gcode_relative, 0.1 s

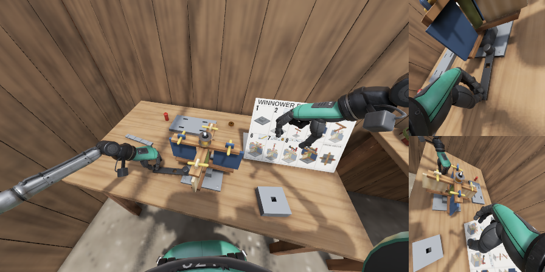R 381 -281 291, 0 1 -100, 76 64 0, 50, tips 15 14 124, 24 79 125, 6 79 125, -10 40 66, -22 39 59. L 463 202 34, 0 0 -100, -48 88 0, 0, tips 15 -39 124, 24 -52 125, 7 -53 125, -10 -40 60, -21 -39 54. Base. Head -3 41. Camera 123 -5 591, 68 -4 -73, -6 -100 1

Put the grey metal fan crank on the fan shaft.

T1 G91 G1 X0.0 Y0.0 Z0.0 A0.0 B0.0 C0.0 S49.8
T2 G91 G1 X2.3 Y3.0 Z0.3
